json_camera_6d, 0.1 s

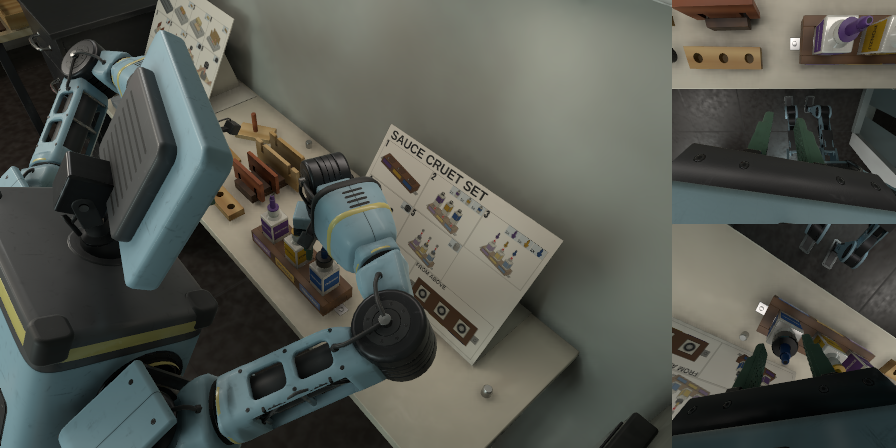R -22 61 986, -2 68 73, -99 -12 8, 50. L -272 -63 1050, -1 68 73, 44 66 -61, 30. Base. Camera 897, 1 -68 -73
{"right": {"position": [-0.022, 0.061, 0.986], "rotation": [-0.140, 0.725, -0.674, -0.990, -0.118, 0.079], "gripper": 0.050}, "left": {"position": [-0.272, -0.063, 1.050], "rotation": [0.900, -0.315, 0.302, 0.436, 0.664, -0.608], "gripper": 0.030}, "base": [0.000, 0.000, 0.000]}

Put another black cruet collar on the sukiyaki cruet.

{"right": {"position": [-0.022, 0.033, 0.955], "rotation": [-0.123, 0.727, -0.676, -0.992, -0.105, 0.068], "gripper": 0.050}, "left": {"position": [-0.285, -0.078, 1.081], "rotation": [0.840, -0.394, 0.374, 0.543, 0.620, -0.566], "gripper": 0.030}, "base": [0.000, 0.000, 0.000]}
